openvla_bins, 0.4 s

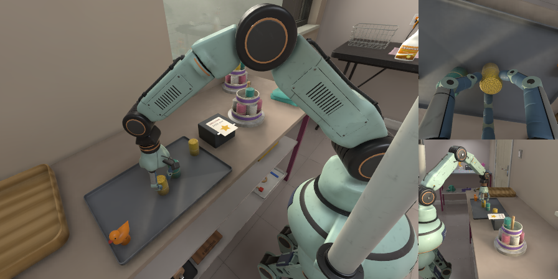R -167 139 663, 6 77 64, -88 34 -33, 39, tips 0 -21 147, 26 15 147, -26 15 146. Base. Camera 595, -5 -77 -64

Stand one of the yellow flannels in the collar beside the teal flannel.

128 124 125 128 128 128 36 128 133 125 123 125 126 133 125 126 128 128 128
